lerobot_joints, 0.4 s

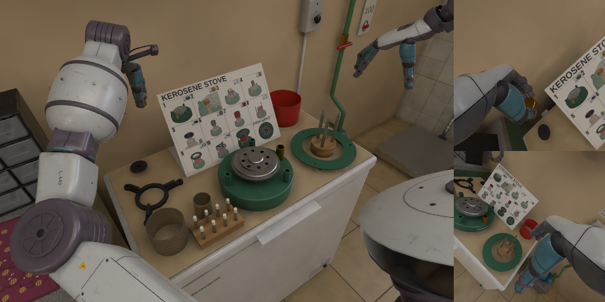R joints 37 104 30 111 110 -76 9, 594 -438 322, -1 0 -100, 94 34 -1, 119, tips 21 -14 152, 30 130 154, 6 130 155. L joints 137 34 -72 68 75 -81 21, 965 206 280, 0 0 -100, -98 20 0, 27, tips 22 -34 153, 34 -80 155, 9 -82 155. Torso joints 273. Camera 143 308 720, 68 -33 -66, -48 -88 -5
{"right_j1.pos": 37.0, "right_j2.pos": 104.1, "right_j3.pos": 30.2, "right_j4.pos": 111.1, "right_j5.pos": 110.0, "right_j6.pos": -76.1, "right_j7.pos": 9.4, "right_grip.pos": 100, "right_thumb_x.pos": 21.3, "right_thumb_y.pos": -13.6, "right_thumb_z.pos": 151.9, "right_index_x.pos": 30.0, "right_index_y.pos": 129.6, "right_index_z.pos": 153.6, "right_middle_x.pos": 5.7, "right_middle_y.pos": 130.3, "right_middle_z.pos": 154.5, "left_j1.pos": 136.6, "left_j2.pos": 33.8, "left_j3.pos": -71.8, "left_j4.pos": 67.6, "left_j5.pos": 75.1, "left_j6.pos": -80.9, "left_j7.pos": 21.2, "left_grip.pos": 22, "left_thumb_x.pos": 21.8, "left_thumb_y.pos": -34.1, "left_thumb_z.pos": 153.1, "left_index_x.pos": 33.6, "left_index_y.pos": -80.2, "left_index_z.pos": 154.7, "left_middle_x.pos": 9.1, "left_middle_y.pos": -82.2, "left_middle_z.pos": 154.7, "t1.pos": 273.2}

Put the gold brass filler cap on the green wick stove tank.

{"right_j1.pos": 37.0, "right_j2.pos": 104.1, "right_j3.pos": 30.7, "right_j4.pos": 111.0, "right_j5.pos": 110.1, "right_j6.pos": -76.4, "right_j7.pos": 9.4, "right_grip.pos": 100, "right_thumb_x.pos": 21.2, "right_thumb_y.pos": -13.5, "right_thumb_z.pos": 151.9, "right_index_x.pos": 30.0, "right_index_y.pos": 129.5, "right_index_z.pos": 153.6, "right_middle_x.pos": 5.7, "right_middle_y.pos": 130.2, "right_middle_z.pos": 154.5, "left_j1.pos": 141.3, "left_j2.pos": 31.8, "left_j3.pos": -71.8, "left_j4.pos": 73.9, "left_j5.pos": 73.9, "left_j6.pos": -87.8, "left_j7.pos": 33.2, "left_grip.pos": 10, "left_thumb_x.pos": 22.5, "left_thumb_y.pos": -42.3, "left_thumb_z.pos": 151.5, "left_index_x.pos": 32.7, "left_index_y.pos": -76.0, "left_index_z.pos": 153.7, "left_middle_x.pos": 9.0, "left_middle_y.pos": -78.0, "left_middle_z.pos": 153.3, "t1.pos": 271.7}
